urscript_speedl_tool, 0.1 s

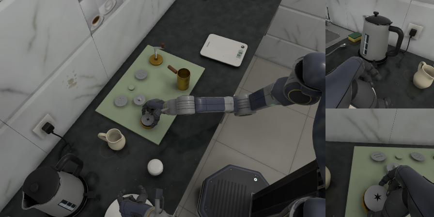R -93 938 474, -40 88 -25, -56 -2 83, 39, tips 15 9 124, 15 82 126, 6 44 70, -10 41 62, -22 40 56. L -129 830 148, -14 71 69, 98 0 21, 26, tips 15 -19 124, 15 -75 125, 6 -44 74, -10 -40 66, -22 -39 60. Base. Camera 1881, -3 87 49, 100 3 0

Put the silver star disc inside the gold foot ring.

speedl(in_tool([-0.002, 0.005, -0.066, 0.00, 0.00, 0.00]), a=5) # right
rq_move(137) # right
set_thumb([-0.001, -0.016, 0.000]) # right
set_index([-0.002, 0.016, 0.000]) # right
set_middle([0.000, 0.000, 0.000]) # right
set_ring([0.000, 0.000, 0.000]) # right
set_little([0.000, 0.000, 0.000]) # right
speedl(in_tool([0.000, 0.000, 0.000, 0.00, 0.00, 0.00]), a=5) # left
rq_move(185) # left
set_thumb([0.000, 0.000, 0.000]) # left
set_index([0.000, 0.000, 0.000]) # left
set_middle([0.000, 0.000, 0.000]) # left
set_ring([0.000, 0.000, 0.000]) # left
set_little([0.000, 0.000, 0.000]) # left
set_base([0.000, 0.000, 0.00])
